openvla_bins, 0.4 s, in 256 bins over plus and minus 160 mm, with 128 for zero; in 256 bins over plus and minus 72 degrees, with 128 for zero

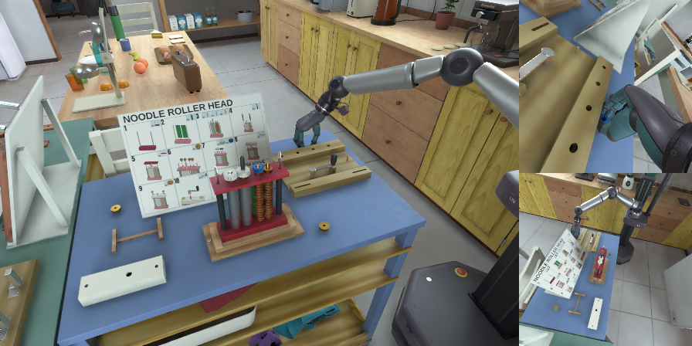R 178 -99 1143, 5 80 59, -97 18 -16, 15, tips 15 30 124, 21 59 126, 4 61 125, -13 54 122, -28 56 109. Base. Camera 645, -3 -79 -61

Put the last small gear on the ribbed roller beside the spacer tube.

127 112 116 128 128 128 1 128 128 128 128 128 128 128 128 128 128 128 128 128 128 128 128 128 128
